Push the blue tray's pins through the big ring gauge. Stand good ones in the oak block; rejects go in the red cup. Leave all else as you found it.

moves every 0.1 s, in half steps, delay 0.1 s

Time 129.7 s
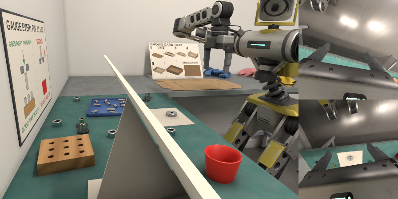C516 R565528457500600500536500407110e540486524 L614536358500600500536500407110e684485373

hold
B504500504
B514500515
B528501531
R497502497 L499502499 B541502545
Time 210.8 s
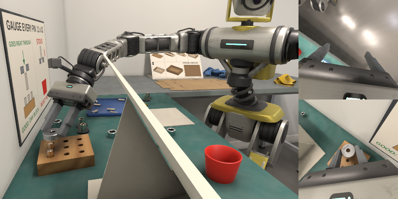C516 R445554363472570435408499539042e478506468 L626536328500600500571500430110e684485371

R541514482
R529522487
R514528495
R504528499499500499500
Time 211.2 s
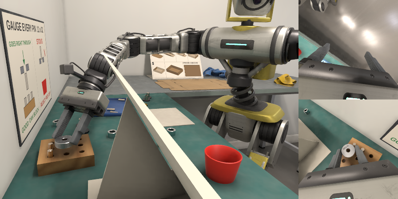C516 R452559360472571435408499539042e479508466 L626536328500600500571500430110e684485371

R501524499
R500516500
R500510500
hold
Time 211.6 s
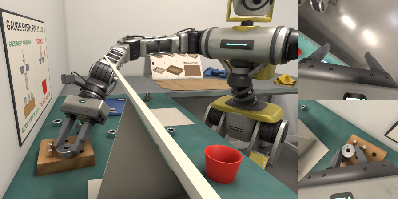C516 R452563360472570434408500539042e480510465 L626536328500600500571500430110e684485371

hold
hold
R500500500500500500514
R500500500500500500510
hold
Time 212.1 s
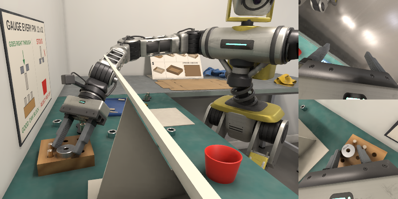C516 R452563359472570434408500539052e480510465 L626536328500600500571500430110e684485371

hold
R501494501503502500500
R501484501506506497500
R501464504513512494500
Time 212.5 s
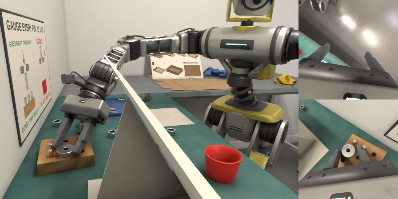C516 R453562360472571436408500540052e480510465 L626536328500600500571500430110e684485371

R501444510522520488500
R507442537529526485466
R510460580531532480500e493444519
R510478612531536478500e483454547
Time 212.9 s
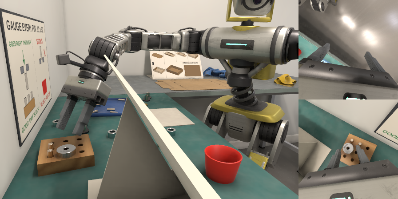C516 R454551368470585457418500557018e480499464 L626536328500600500571500430110e684485370

R510488625530536476500
R513492625528536475500
R512496624528536472500
R512496624527536467500
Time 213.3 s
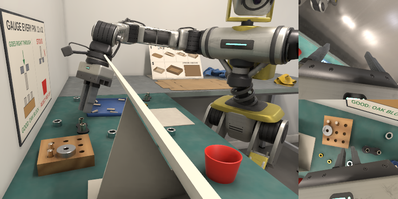C516 R456549395479596482436500576018e476493476 L626536328500600500571500430110e684485370

R512500624525538464500
R511504622523540463500
R511508622520540460500
R511512622518542457500
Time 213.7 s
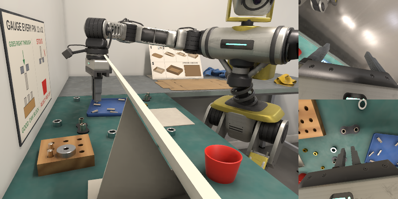C516 R459548417500600499456500590018e474493486 L626536328500600500571500430110e684485371

R508514622515544454500
R508516619511544452500
R509518621508542452500
R507530601506536459500
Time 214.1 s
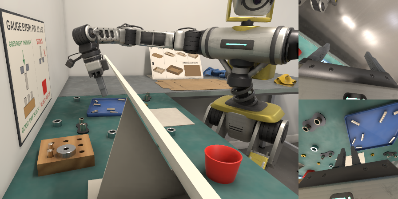C516 R461552446538593503491501600018e475499508 L626536328500600500571500430110e684485371

R504550567503524473500
R501556534501512486500
R499544514e500508503
R500526503
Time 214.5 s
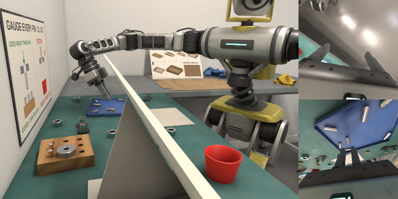C516 R461561456550587498503500600018e476503514 L626536328500600500571500430110e684485371

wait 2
R500500500
hold
R500508500
R497524503500502500500
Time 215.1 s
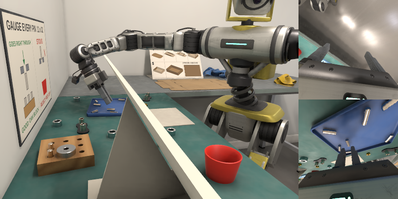C516 R461563456550587498503500600018e476503514 L626536328500600500571500430110e684484371

R497534503
R499534501
R499524499
hold
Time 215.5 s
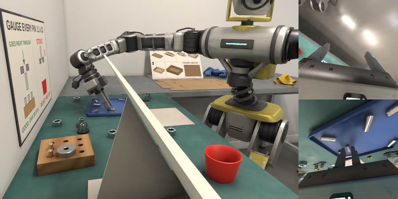C516 R461570456550587498504500600018e476505513 L626536328500600500571500430110e684484371

hold
R500500500500500500482
hold
hold
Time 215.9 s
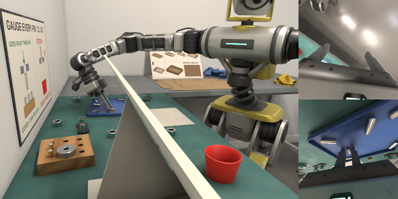C516 R461570456550587498503500600016e476505513 L626536328500600500571500430110e684484371

hold
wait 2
R500488500500498503500
R500470500501496507500
R500444497499490514500
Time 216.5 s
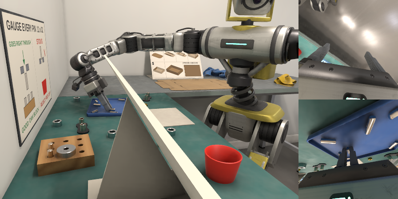C516 R461569456548587499503500600010e476504514 L626536328500600500571500430110e684484371

R501422489500482521500
R495412462498474531500
R492414432496468541500
R491440400492466545500e489462440
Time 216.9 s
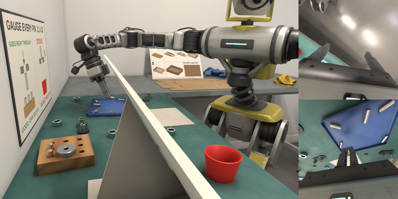C516 R460555452534594503491500600010e476500514 L626536329500600500571500430110e684484371

R488466379489466545500
R487482369486464545500
R488486368482464546500
R488490368476462546500
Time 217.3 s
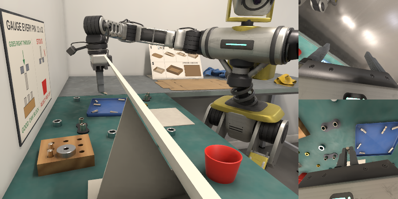C516 R458545425497600499462500592010e474492494 L626536328500600500571500430110e684485370

R488492368474460545500
R490496369469460544500
R490498372464458543500
R490500375458454543500e501520475
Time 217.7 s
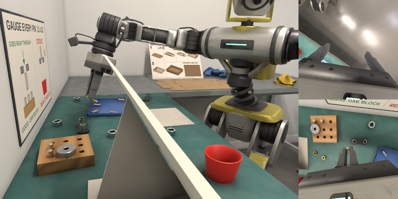C516 R456543396468591474437500577010e475493482 L626536328500600500571500430110e684485370

R491504376454454542500e501526480
R491506379450454537500
R489512386450454531500
R490536417461466522500
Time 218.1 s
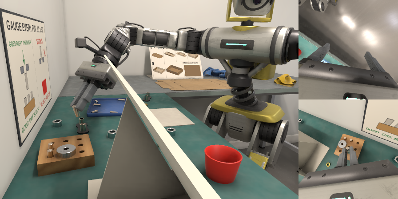C516 R454543373460569440417500555010e475498478 L626536328500600500571500430110e684485371

R494560452474478513500
R497558479486490505500
R496542496
R497522503
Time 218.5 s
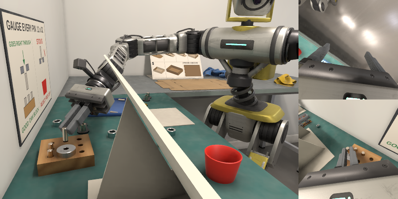C516 R453553360466550420408500539010e477512474 L626536328500600500571500430110e684485371

hold
hold
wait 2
R500502500
R500506500
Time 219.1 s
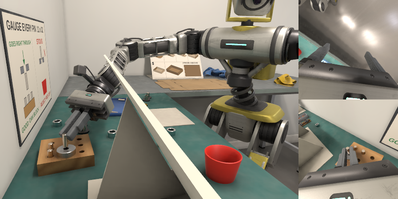C516 R453555360466550420408500539010e477512474 L626536328500600500571500430110e684485371

R500508500
R500508500
R500508500
R500508500
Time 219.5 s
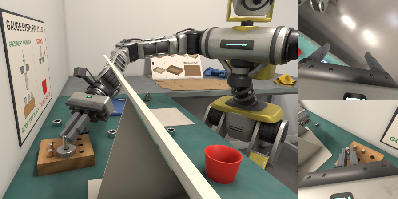C516 R453557360466550420408500539010e477513474 L626536328500600500571500430110e684485370

R499510501
R499512501
R500508500
R500508500
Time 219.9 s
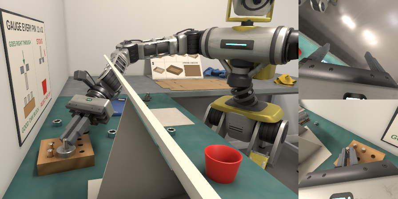C516 R453559360466550420408500539010e477515474 L626536328500600500571500430110e684485370

R500506500
hold
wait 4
R500498500
hold
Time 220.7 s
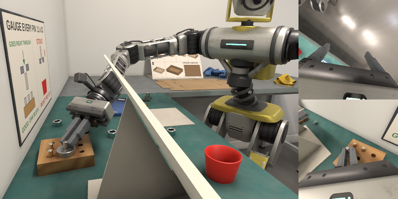C516 R453560360466550420408500539010e477515474 L626536328500600500571500430110e684485370

hold
hold
R500500500500500500540
R500500500500500500540
R500500500500500500531
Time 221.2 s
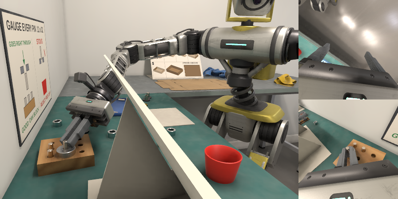C516 R453559360466550420408500539021e477515474 L626536328500600500571500430110e684485370

hold
R500502500504500499500
R499506499510500496500e501474489
R500510497517500492500
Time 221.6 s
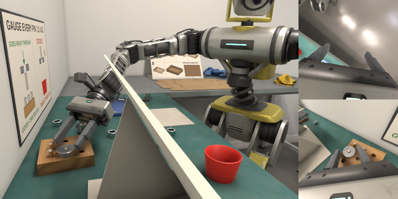C516 R453560360466552421408500539052e477513473 L626536328500600500571500430110e684485371

R499516496527500489500
R497516497529500487500
R497510497523500490500
R501508499513500494500
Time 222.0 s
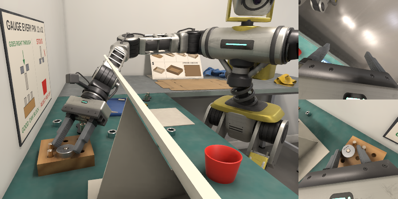C516 R452562360470566431408500539052e479506466 L626536328500600500571500430110e684485371

R501502499506500497500
Re502492496
hold
R501500499500500500460
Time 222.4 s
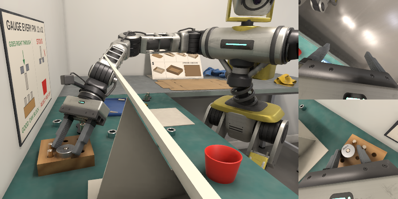C516 R452563359472571435408500539052e480505463 L626536328500600500571500430110e684485371

R501500501500500500460
R500500500500500500460
R500500500500500500490
R500500500500500500490
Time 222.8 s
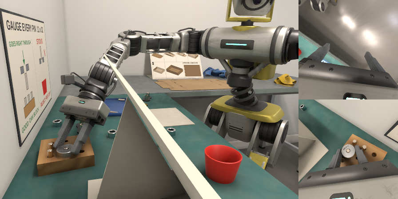C516 R452563359472571435408500539042e480505464 L626536328500600500571500430110e684485371

R500500500500500500490
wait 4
R500486500
R500472500
R500462500
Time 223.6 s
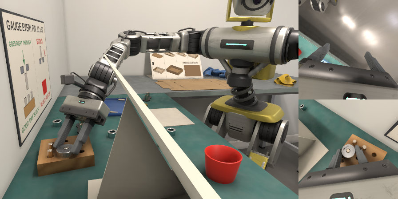C516 R452562359472571435408500539042e480503464 L626536328500600500571500430110e684485370

R501466501
R501474501
R506480503
R517488507
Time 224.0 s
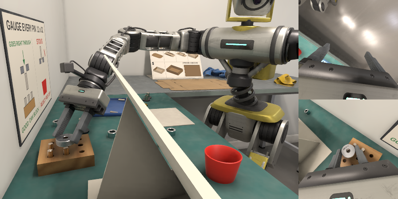C516 R452556360472571435408500539042e479501465 L626536328500600500571500430110e684485370

R526498508
R531508510
R529514511
R519522510
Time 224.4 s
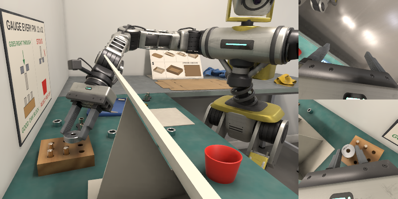C516 R457555361472571435408500539042e478500467 L626536328500600500571500430110e684485371

R511528503
R504528502
R503524500
R500516500
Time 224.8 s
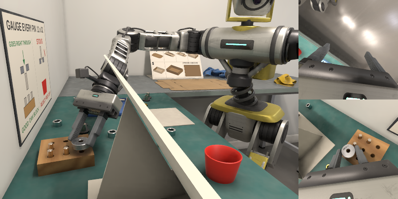C516 R460560363472571435408500539042e478502468 L626536328500600500571500430110e684485371

R500508500
R500504500
hold
hold
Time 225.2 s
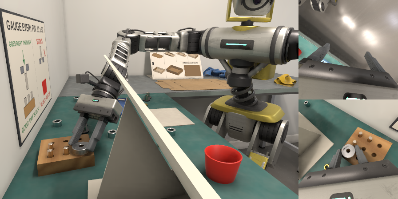C516 R460563363472571435408500539042e478503467 L626536328500600500571500430110e684485371

hold
R500498500500500500514
R500498500500500500510
R500500500
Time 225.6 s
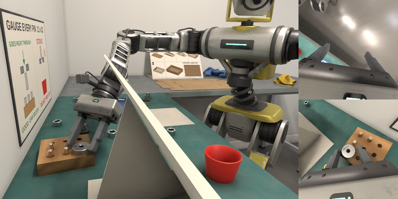C516 R460563362472571435408500539055e478503467 L626536328500600500571500430110e684485371

hold
R500496500501498499500
R500482500506496497500
R498462507514492495500
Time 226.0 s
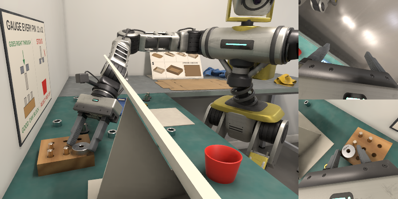C516 R460562363473572436408500538052e478503467 L626536328500600500571500430110e684485371

R495442518525484491500
R492442548532478490466
R488462591533478489500
R482482621532480490500e482472570
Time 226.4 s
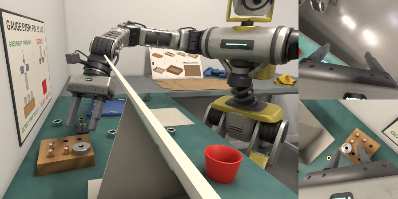C516 R459551370485584447404499527038e478496468 L626536328500600500571500430110e684485371

R480490631532480493500
R480492631533480495500
R480494631533480495500
R479496632534480496500
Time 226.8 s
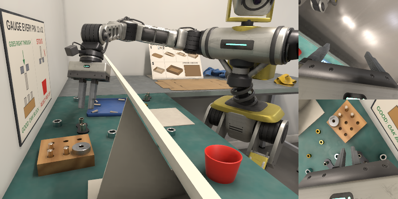C516 R455549397496594466401500512018e475492484 L626536328500600500571500430110e684485371

R479498632536478498500
R479502632537478499500
R478504631540478502500
R478508631541476504500
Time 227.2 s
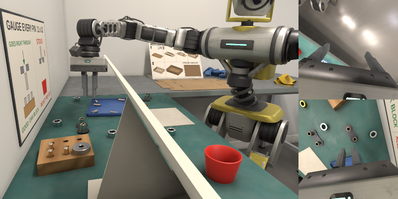C516 R450548428500600494400500494018e475490499 L626536328500600500571500430110e684485370

R478508631539476505500e506492546
R478512631541476506500
R479514629543476509500
R479516629543476512500
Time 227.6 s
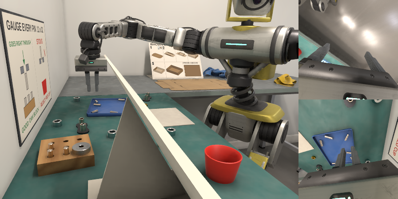C516 R446550452496598519402500478018e476489507 L626536328500600500571500430110e684485370

R478514628542474514500
R481526611535478512500
R487548579525484510500
R492556545514492506500
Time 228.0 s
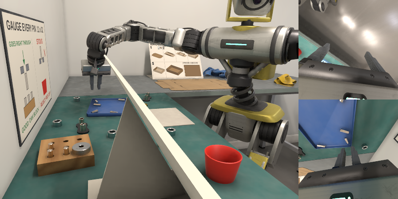C516 R442555477483589542408500462018e478492518 L626536329500600500571500430110e684485370

R495544518506496503500
R498526504
R500512500501500501500
hold
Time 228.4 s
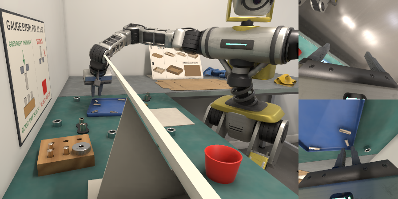C516 R441563481480587545409500459018e479495520 L626536328500600500571500430110e684485371

hold
hold
R503514497500498500500
R505530493500494500500
R504536496e496502490
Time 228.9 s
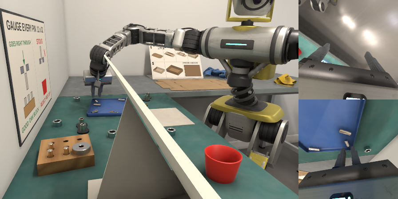C516 R442564480479586546409500459018e478495519 L626536328500600500571500430110e684485371

R501532499
R500516500
R500506500
hold
